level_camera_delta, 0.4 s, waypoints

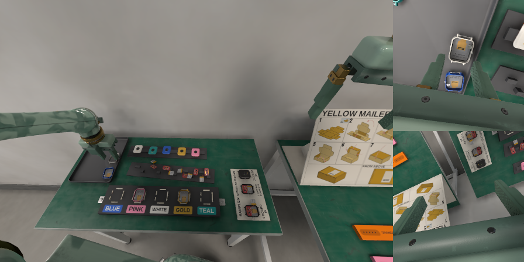R 282 186 207, 0 100 0, -98 0 22, 110. L -365 542 351, 0 100 -1, 100 0 -2, 43. Base. Camera 585, 0 74 68, 100 0 0

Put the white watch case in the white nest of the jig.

R500500500 L484498513503499499469 B500500500
